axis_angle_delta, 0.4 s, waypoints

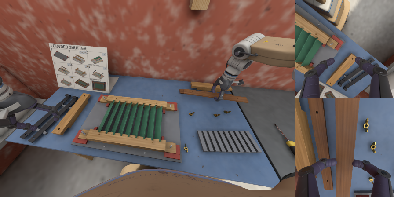R 466 -463 65, 0 0 -100, -95 30 0, 34, tips 0 -26 130, 0 25 129. L 307 361 188, 0 0 -100, -43 90 0, 53, tips 0 35 146, 0 -35 146. Base. Camera 98 -8 529, 64 -7 -76, -10 -99 0

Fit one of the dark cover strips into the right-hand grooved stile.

right position: 0.0 0.1 0.6; rotation: -0.10 0.63 -0.77 0.6; gripper: 1.9; thumb: 0.0 1.4 -0.6; index: 0.0 -2.2 -1.1
left position: 0.0 0.0 0.0; gripper: 5.4; thumb: 0.0 0.0 -0.1; index: 0.0 -0.1 0.0
base: 0.0 0.0 0.0
